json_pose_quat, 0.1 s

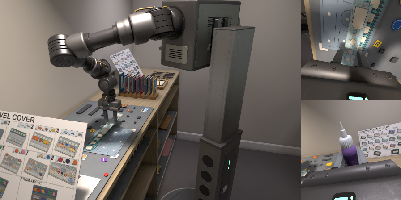R 555 -279 1214, 82 56 -14, 57 -82 0, 32. L 331 336 930, 0 0 -100, 87 50 0, 39. Base. Camera -544 903 1467, 66 -65 -38, -70 -71 0
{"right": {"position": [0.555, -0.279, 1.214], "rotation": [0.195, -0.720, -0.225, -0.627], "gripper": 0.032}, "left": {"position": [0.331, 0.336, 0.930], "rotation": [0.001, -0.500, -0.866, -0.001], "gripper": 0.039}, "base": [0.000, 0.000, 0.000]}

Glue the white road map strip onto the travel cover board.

{"right": {"gripper": 0.000}, "left": {"position": [0.272, 0.351, 0.928], "rotation": [0.003, -0.500, -0.866, 0.000], "gripper": 0.034}}
